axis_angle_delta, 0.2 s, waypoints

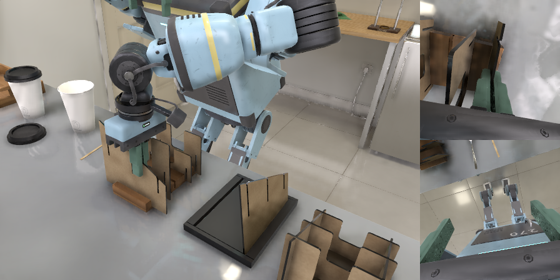R 298 24 331, 0 0 -100, 0 -100 0, 110. L 543 249 89, 4 0 -100, 100 7 4, 2. Base. Camera 879 696 497, -66 -53 -53, -64 77 3

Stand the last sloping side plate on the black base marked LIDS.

right position: 0.0 0.0 0.0
left position: -0.1 0.1 2.2; gripper: 0.0
base: 0.0 0.0 0.0
